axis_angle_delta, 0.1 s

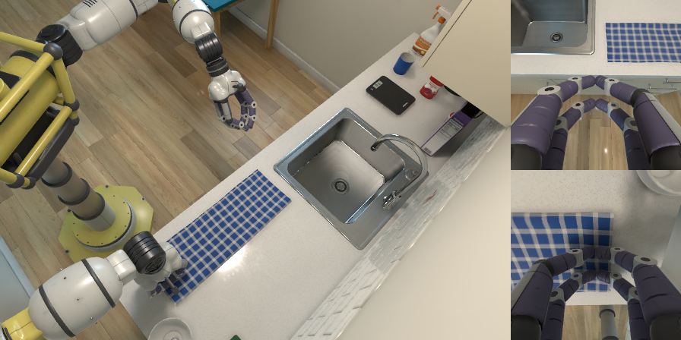R 686 -285 933, 0 -1 -100, -50 -87 0, 1, tips 30 -16 230, 29 11 228, -29 13 229, -29 -13 229. L 767 372 1036, 53 -31 -79, -50 -86 0, 0, tips 30 10 234, 29 -13 234, -29 -11 234, -29 11 234. Camera 961 -421 2160, -6 47 -88, 96 28 8

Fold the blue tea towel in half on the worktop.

right position: 0.0 0.0 0.1; rotation: 0.81 -0.59 -0.02 0.1; gripper: 2.8; thumb: 0.0 -1.1 0.4; index: 0.0 1.6 0.7; middle: 0.0 1.4 0.6; ring: 0.0 -1.4 0.6
left position: 0.0 0.0 0.0; gripper: 0.0; thumb: 0.0 -0.3 -0.1; index: 0.0 0.3 -0.1; middle: 0.0 0.3 -0.1; ring: 0.0 -0.3 -0.1
